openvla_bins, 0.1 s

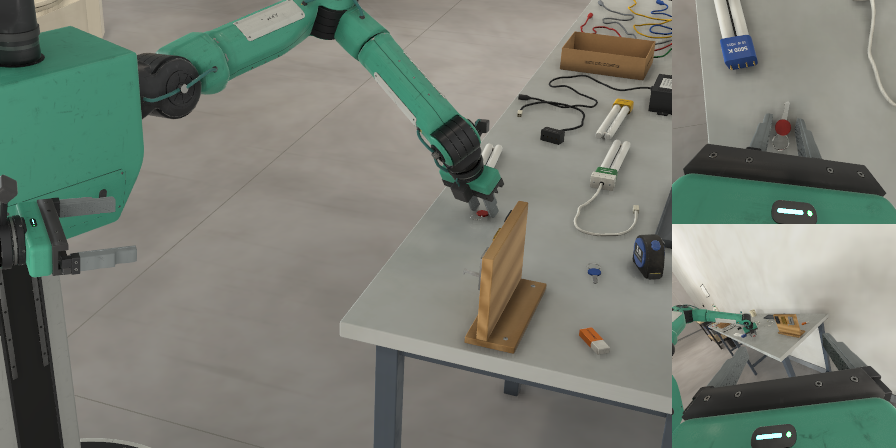R -290 7 1456, 92 -11 38, 38 54 -75, 110. L 290 -33 2169, 35 57 75, 75 30 -58, 34. Base. Camera 1825, 1 -89 -46

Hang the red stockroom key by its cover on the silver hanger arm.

128 128 128 128 128 128 255 128 128 128 128 128 128 46 128 128 128
